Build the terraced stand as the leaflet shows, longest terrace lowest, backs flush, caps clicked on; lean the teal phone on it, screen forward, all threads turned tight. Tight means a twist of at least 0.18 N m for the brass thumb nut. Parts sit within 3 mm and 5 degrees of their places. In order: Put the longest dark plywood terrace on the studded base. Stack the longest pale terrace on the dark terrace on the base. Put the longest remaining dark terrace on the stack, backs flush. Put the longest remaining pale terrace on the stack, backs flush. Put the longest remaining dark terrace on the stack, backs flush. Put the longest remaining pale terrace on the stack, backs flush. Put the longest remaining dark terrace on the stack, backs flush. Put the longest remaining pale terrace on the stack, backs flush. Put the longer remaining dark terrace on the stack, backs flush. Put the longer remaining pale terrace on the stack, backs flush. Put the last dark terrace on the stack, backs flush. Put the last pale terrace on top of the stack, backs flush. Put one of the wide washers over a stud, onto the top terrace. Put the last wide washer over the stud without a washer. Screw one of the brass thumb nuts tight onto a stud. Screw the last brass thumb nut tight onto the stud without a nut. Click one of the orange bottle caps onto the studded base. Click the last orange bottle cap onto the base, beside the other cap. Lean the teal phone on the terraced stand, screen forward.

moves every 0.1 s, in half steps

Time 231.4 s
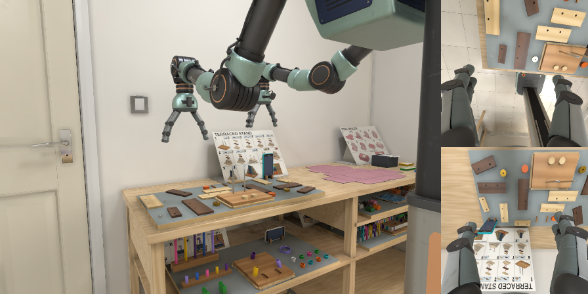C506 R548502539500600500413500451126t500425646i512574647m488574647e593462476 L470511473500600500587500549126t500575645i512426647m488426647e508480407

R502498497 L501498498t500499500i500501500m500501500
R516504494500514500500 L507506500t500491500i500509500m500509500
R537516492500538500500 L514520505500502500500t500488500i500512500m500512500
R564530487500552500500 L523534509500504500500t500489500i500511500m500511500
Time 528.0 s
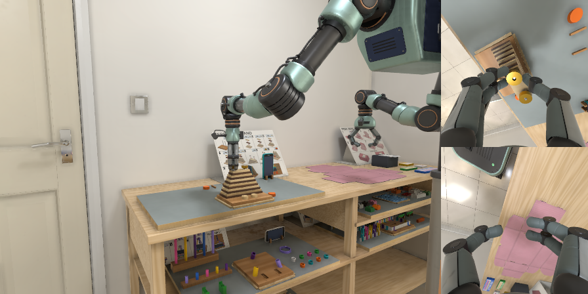C506 R672532555500600500424500566035t500474630i512526631m488525631e696499483 L512541501500600500509500600022t500522646i512483647m488483647e541483427

L504498497500594500500t500499500i500499500m500505500
L503498499500608500500t500496499i500503499m500502499
L502496501500610500500t500490497i500508498m500504498
L502496501500612500500t500485494i500512496m500508496
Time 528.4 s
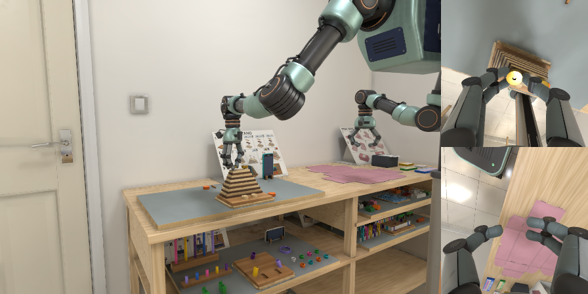C506 R672532555500600500424500566035t500474630i512526631m488525631e696499483 L512541501500600500576500565019t500520645i512484647m488485646e541483427

L501496498502612501500t500484494i500513496m500510496
L501496498502612501500t500490497i500509497m500507498
L500496500500612500500t500489496i500510497m500508498
L502496501500612500500t500487495i500511496m500508497
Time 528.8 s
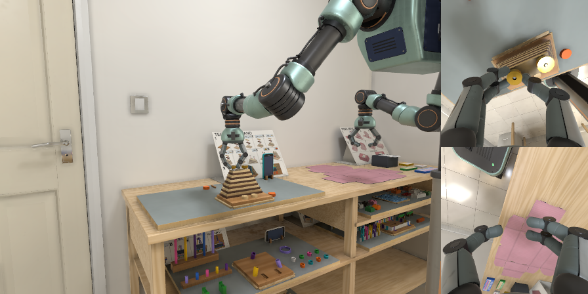C506 R672532555500600500424500566035t500474630i512526631m488525631e696499483 L512541501500600500599500489018t500520645i512484647m488486646e541483427

L502496501500612500500t500485494i500512495m500509496
L503496499500614500500
L503496499500612500500
L503496499500612500500m500509497
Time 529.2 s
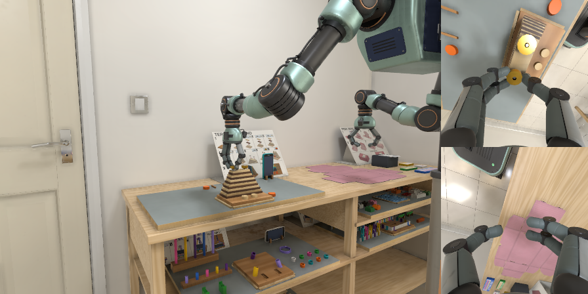C506 R672532555500600500424500566035t500474630i512526631m488525631e696499483 L512541501500600500560500420017t500519645i512485646m488486646e541483427

L504496500500610500500
L504496500500612500500t500487495i500511496m500508497
L504496500500612500500t500486494m500509496
L504496500500612500500
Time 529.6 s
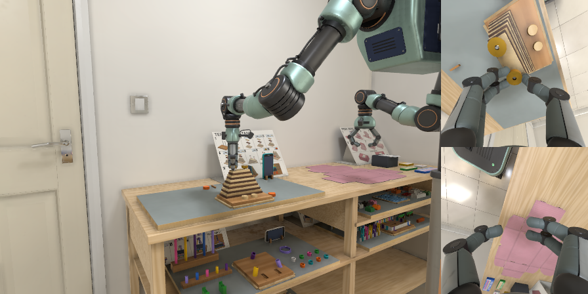C506 R672532555500600500424500566035t500474630i512526631m488525631e696499483 L512541501500600500483500402017t500519645i512485646m488486646e541483427

L503496499500614500500i500512496m500509497
L504496497500612500500
L504496497500610500500
L504496497500612500500t500490497i500509497m500505498
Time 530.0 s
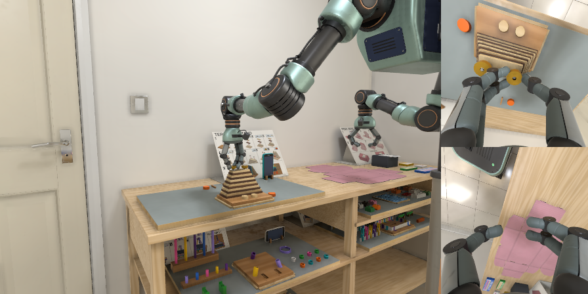C506 R672532555500600500424500566035t500474630i512526631m488525631e696499483 L512542502500600500416500445017t500519645i512484647m488486646e541483427

L504496497500610500500t500489496m500507498
L504496497500612500500t500487495i500511496m500508497
L504496497500610500500t500485494i500512495m500509496
L504496497500612500500t500487495i500511496m500508497
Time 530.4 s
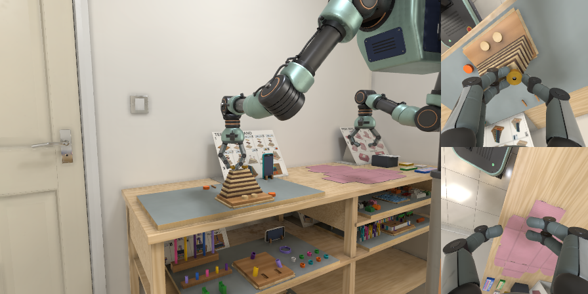C506 R672532555500600500424500566035t500474630i512526631m488525631e696499483 L512541502500600500403500524017t500519645i512484647m488486646e541483427

L504496497500612500500t500486494i500512495m500509496
L504496497500612500500m500509497
L501496498502604501500
L501494498502564501500m500508497
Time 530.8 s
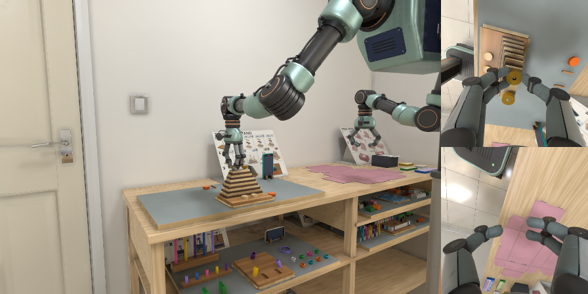C506 R672532555500600500424500566035t500474630i512526631m488525631e696499483 L512542502500600500446500584017t500519645i512484646m488486646e541483427

L501494498499526502500t500488495i500510496m500507497
Lt500486495i500512496m500508497
Lt500488496i500511496m500507498
Lt500490497i500509497m500505498
hold
Lm500506498
L501494498
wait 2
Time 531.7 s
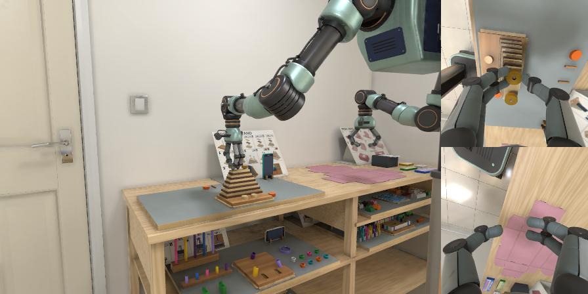C506 R672532555500600500424500566035t500474630i512526631m488525631e696499483 L512541501500600500450500586018t500519645i512484647m488485646e541483427

L503494499502498501500t500492497i500508497m500505498
L503492499502488501500t500497499i500503499m500502499
L503494499500452500500t500501500i500499500m500499500
L503494499500412500500t500502500i500498500m500498500
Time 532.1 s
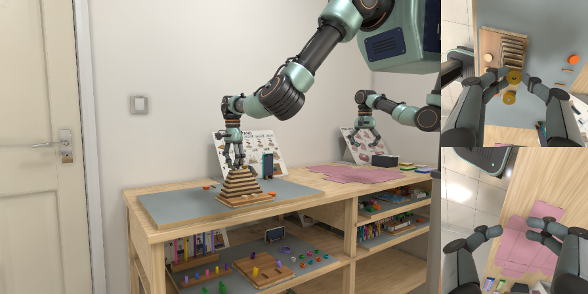C506 R672532555500600500424500566035t500474630i512526631m488525631e696499483 L512541501500600500437500578020t500520646i512483647m488484647e541483427

L503494499500390500500t500503500i500497500m500497500
L503496499500388500500t500504500i500496500m500496500
L503498499500386500500t500504500i500495500m500494500
L504500497500386500500t500501500m500496500
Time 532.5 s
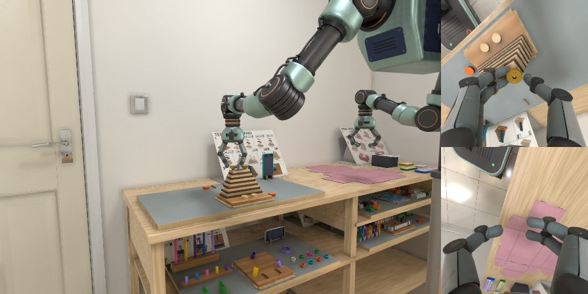C506 R672532555500600500424500566035t500474630i512526631m488525631e696499483 L512541502500600500400500508029t500525646i512479647m488479647e541483427

L504498497500386500500
L501498498500388500500m500499500
L501498498500386500500
L503498499500384500500
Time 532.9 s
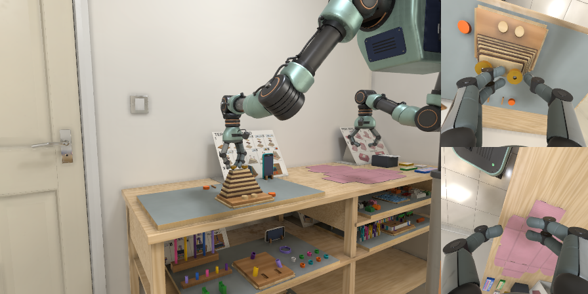C506 R672532555500600500424500566035t500474630i512526631m488525631e696499483 L512541501500600500428500431031t500524646i512476647m488477647e541483427

L503498499500388500500
L503496499500388500500
L501496498500386500500
L501498498500386500500
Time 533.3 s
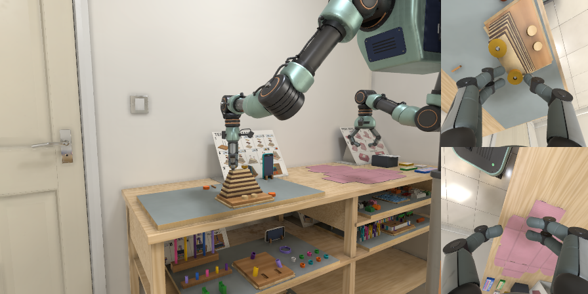C506 R672532555500600500424500566035t500474630i512526631m488525631e696499483 L512541502500600500502500400031t500524646i512476647m488477647e541483428

L503498499500386500500
L503498499500388500500
L503498499499386502500
L504498497499386502500
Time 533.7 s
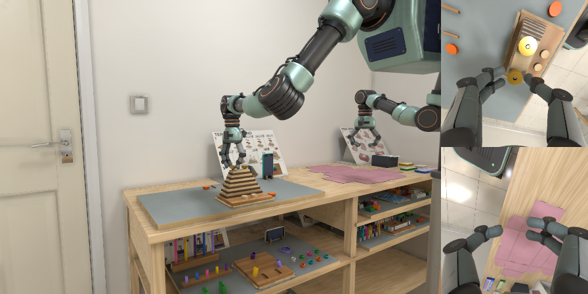C506 R672532555500600500424500566035t500474630i512526631m488525631e696499483 L512541502500600500576499435031t500524646i512476647m488477647e541483428

L504496497500388500500
L501496498500388500500
L501498498500388500500
L503498499500384500500
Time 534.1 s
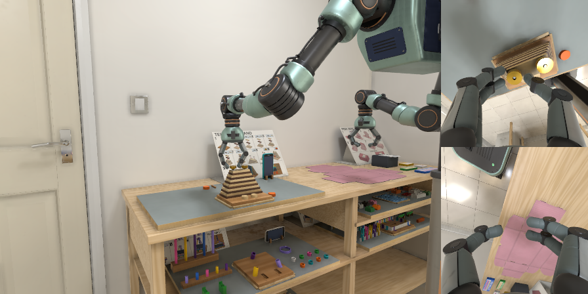C506 R672532555500600500424500566035t500474630i512526631m488525631e696499483 L512541501501600500599499512031t500524646i512476647m488477647e541483427

L503498499500386500500
L503498499499386502500
L501498498499386502500
L503496499500386500500
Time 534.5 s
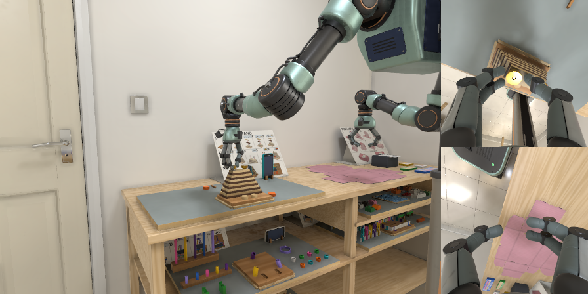C506 R672532555500600500424500566035t500474630i512526631m488525631e696499483 L512541502500600500558500582031t500524646i512476647m488477647e541483427

L503496499500386500500
L504498497500394500500
L504498497499432502500
L501498498499474502500
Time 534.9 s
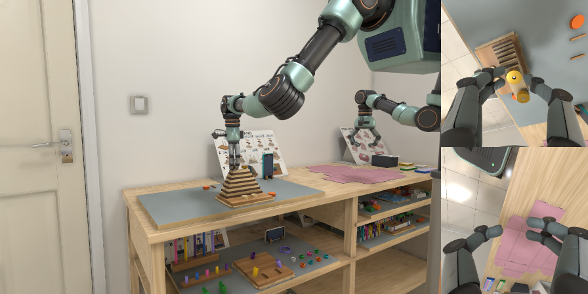C506 R672532555500600500424500566035t500474630i512526631m488525631e696499483 L512541501500600500492500600031t500524646i512476647m488477647e541483427

hold
hold
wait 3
L504498497
hold
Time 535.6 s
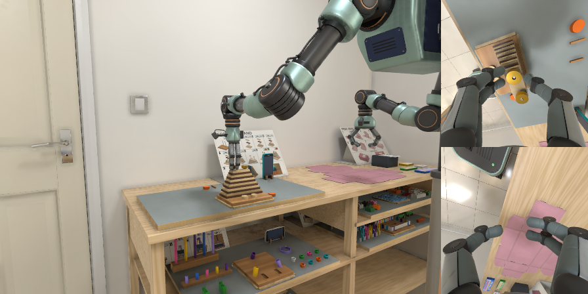C506 R672532555500600500424500566035t500474630i512526631m488525631e696499483 L512541501500600500490500599031t500524646i512476647m488477647e541483427

L503498499
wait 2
L501500498t500495500i500506500m500505500
hold
L501500498502504501500t500495500i500506500m500506500
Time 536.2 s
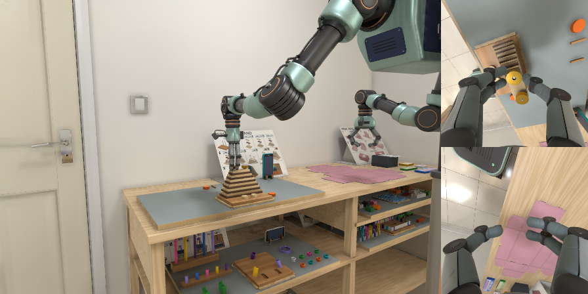C506 R672532555500600500424500566035t500474630i512526631m488525631e696499483 L512541501500600500490500599024t500521646i512480647m488480647e541483427

L501498498502510501500t500499500i500506500m500506500
L502498496500520500500i500507500m500506500
L504498497500532500500t500496499i500503499m500502499
L503498499500564500500t500489497i500506497m500505498
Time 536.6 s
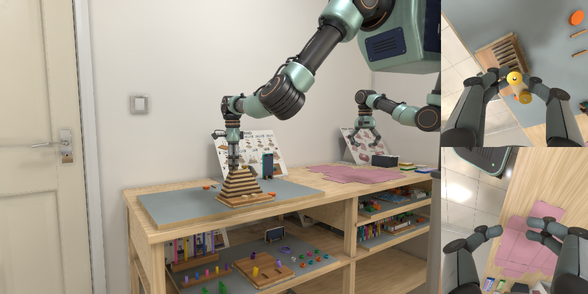C506 R672532555500600500424500566035t500474630i512526631m488525631e696499483 L512541501500600500504500600020t500521646i512484648m488484647e541483427

L502498501500594500500t500483494i500510495m500508496
L503498499500610500500t500488495i500508496m500507497
L502498496500610500500
L502498496500612500500t500489496i500509497m500508497
